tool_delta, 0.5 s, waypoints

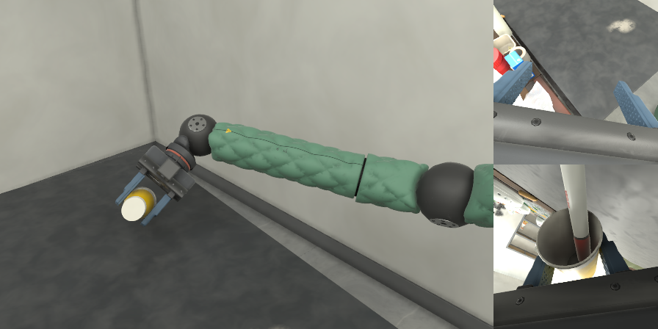R -243 499 817, -60 43 -67, 72 66 -22, 52. L -219 322 167, 1 58 81, 96 23 -18, 110. Camera 1326, -2 45 89, 100 5 0

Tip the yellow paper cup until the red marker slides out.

R486513521508484516499 L500500500500500500500
